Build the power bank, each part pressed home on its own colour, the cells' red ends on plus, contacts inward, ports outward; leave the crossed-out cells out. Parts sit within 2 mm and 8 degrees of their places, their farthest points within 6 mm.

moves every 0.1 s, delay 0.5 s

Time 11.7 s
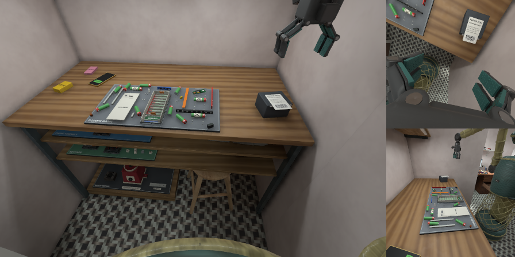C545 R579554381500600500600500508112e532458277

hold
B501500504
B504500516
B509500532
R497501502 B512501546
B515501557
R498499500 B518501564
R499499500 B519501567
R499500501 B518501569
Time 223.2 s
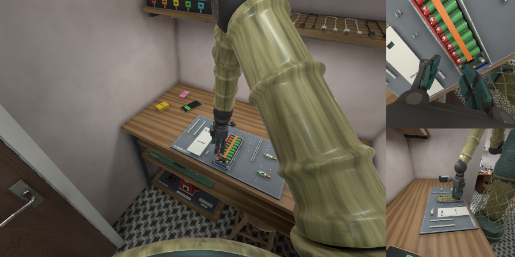C545 R532681403499600500520500402060e525517346

R482506525500475500500
R485508522499478500500
R489511515500485500500
R494513508501493500500
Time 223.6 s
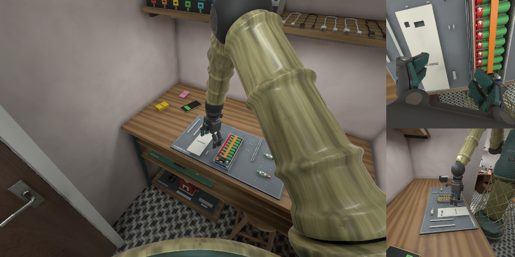C545 R523682415499600497559498419097e525523349

R498510502500497500500
R500504500
R500501499
hold
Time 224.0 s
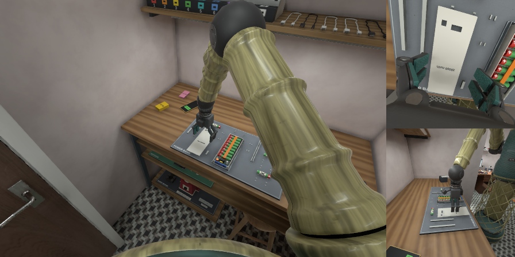C545 R515685425500600495584497445097e525532353

hold
R500500500
hold
hold
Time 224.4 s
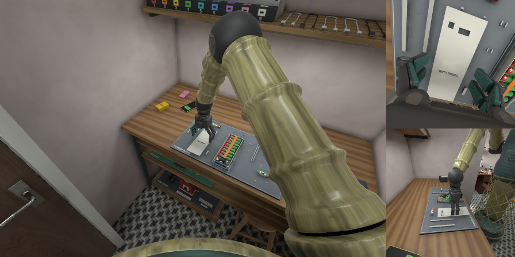C545 R515689426501600495586497449097e525536355

hold
R500505500
R500511500
R500514500
R500513500501501500500
R500509499
R500504499
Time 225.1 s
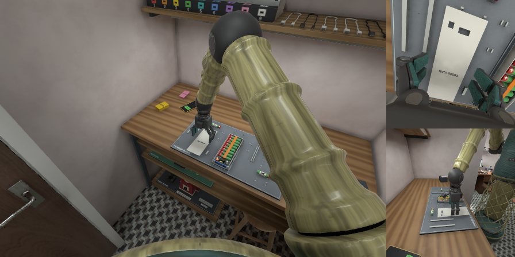C545 R514689426501600496586497449097e525536355

R500501500
hold
R500500500500500500482
hold
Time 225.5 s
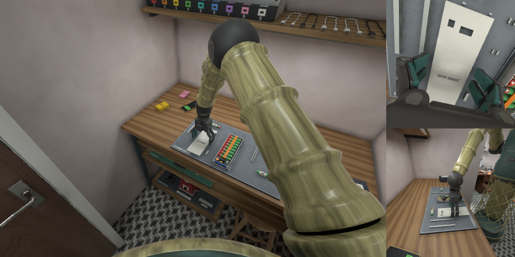C545 R515695426501600496586497449097e525540356

hold
hold
hold
R500500500500500500493
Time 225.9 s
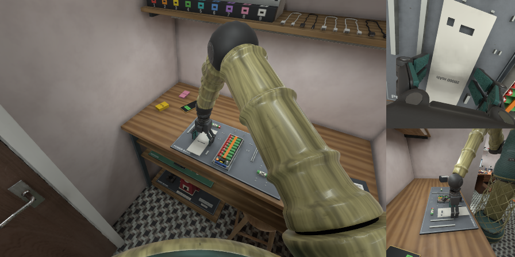C545 R515696426501600496586497448097e525541356

R500500500500500500504
hold
hold
hold
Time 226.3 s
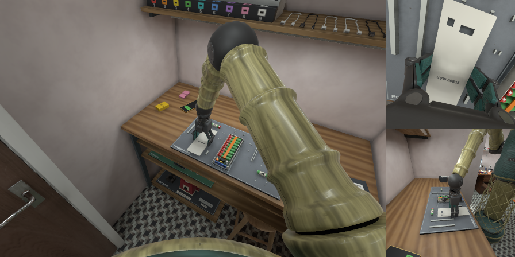C545 R515696426501600496586497448084e525542356

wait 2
R500493500
R500485500500499500500
R501476499500495500500
R504472497500490500500
R508477495500482500500
R510487494500474500500
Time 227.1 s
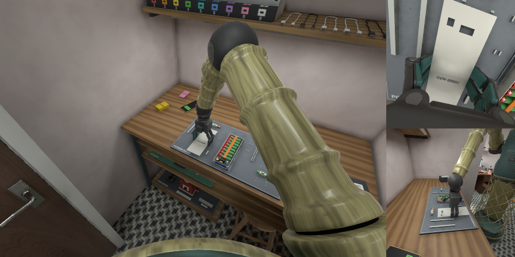C545 R515696426501600496586497448084e525541356

R511494493500471500500
R511496494500471500500
R510498493500472500500
R511499493500472500500
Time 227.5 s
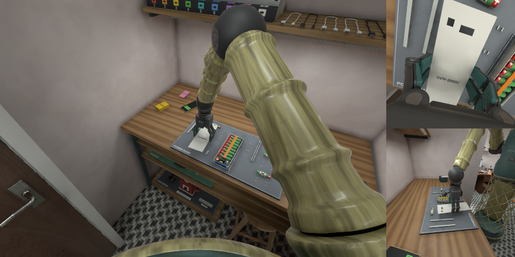C545 R516685425501600497591498459083e527534354

R512500493500471500500
R512500494500471500500
R511500493500471500500
R511500493500472500500
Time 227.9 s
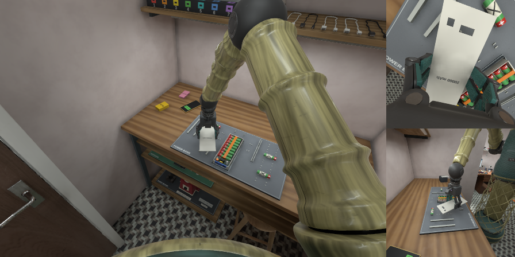C545 R521683423502600498600498502083e535528354

R510500493499472500500
R511500494500471500500
R511500494500471501500
R511500492500471501500
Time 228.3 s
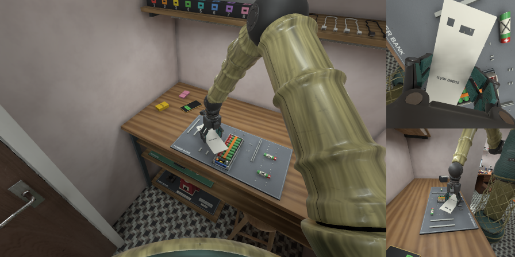C545 R526683420502600500589498545083e545526354

R512499493500471500500
R511499493499471500500
R511500493499471500500e531504499
R511501493500471500500
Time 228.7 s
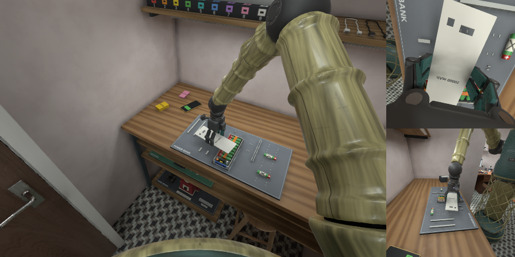C545 R531683417502600501560498580083e555525354

R511500493500472501500
R510499493499472501500
R511500493499471500500
R511500493500471500500
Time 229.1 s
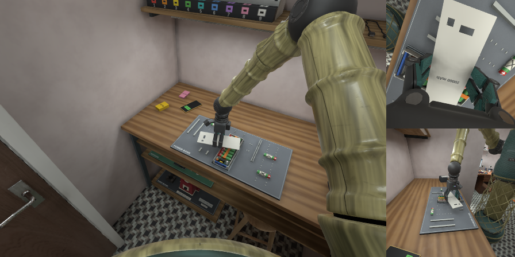C545 R536683414501600501519499598083e567525354

R511500493500471500500
R511500493499471500500
R511501493499471500500
R511503493499472500500
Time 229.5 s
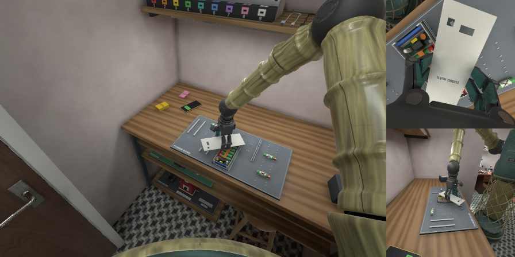C545 R541683411500600501475499597083e580526353

R508507494500477500500
R506509495500483500500
R503507498500491500500e509511501
R501504500500497500500e505507501
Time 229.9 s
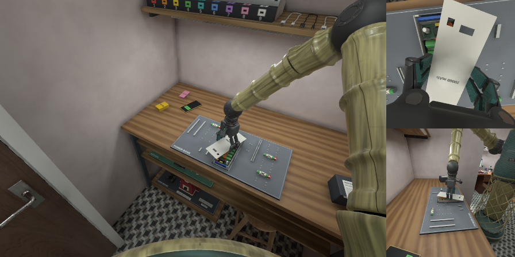C545 R546683408499600500435499576083e591529352

R500502500
hold
hold
hold
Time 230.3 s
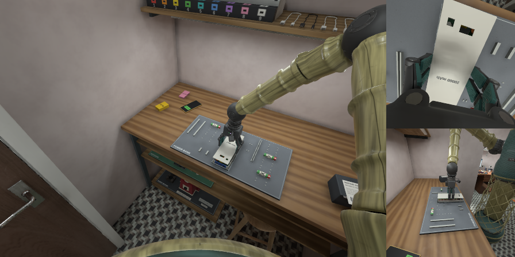C545 R550686406499600500414499552083e599533351

hold
R499503499499500500500
R498506498497501500500
R498505498498501501500
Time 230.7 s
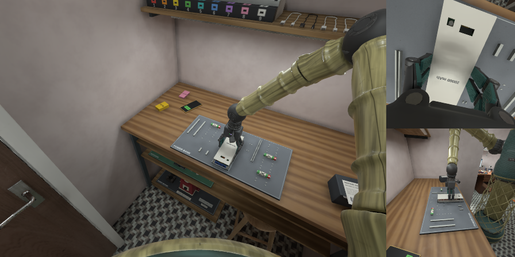C545 R550687406499600500414499551083e600534351

R500503499499500501500
R501501500
R501500502
R500501502501500499500
R500501500502500498500
